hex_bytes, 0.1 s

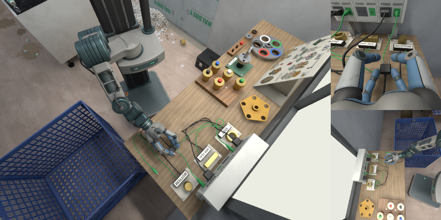R 15 764 118, 68 47 -56, -70 63 -33, 45, tips 0 -32 158, 31 0 157, 0 32 158, -37 0 159. Base. Camera 834, -2 92 39, 100 2 0

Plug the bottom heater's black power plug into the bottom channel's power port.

8027F97FF800800800CF38008008008008008008007F87EF8108007FE800800800
